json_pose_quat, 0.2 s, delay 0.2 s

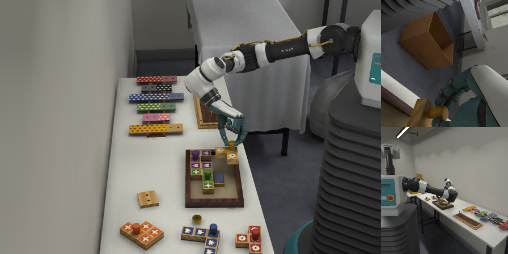R 432 -360 127, 41 28 -87, -42 90 9, 15, tips 15 30 124, 24 59 125, 7 60 125, -10 43 56, -22 42 51. Base. Camera 1692 274 1034, -72 -46 -52, -53 85 -1
{"arm": {"position": [0.432, -0.360, 0.127], "rotation": [0.237, -0.198, 0.946, 0.098], "gripper": 0.015, "thumb": [0.015, 0.030, 0.124], "index": [0.024, 0.059, 0.125], "middle": [0.007, 0.060, 0.125], "ring": [-0.010, 0.043, 0.056], "little": [-0.022, 0.042, 0.051]}, "base": [0.000, 0.000, 0.000]}

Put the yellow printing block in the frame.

{"arm": {"position": [0.426, -0.371, 0.112], "rotation": [0.227, -0.214, 0.946, 0.085], "gripper": 0.000, "thumb": [0.015, 0.040, 0.121], "index": [0.024, 0.057, 0.125], "middle": [0.006, 0.053, 0.122], "ring": [-0.011, 0.043, 0.055], "little": [-0.021, 0.041, 0.051]}}
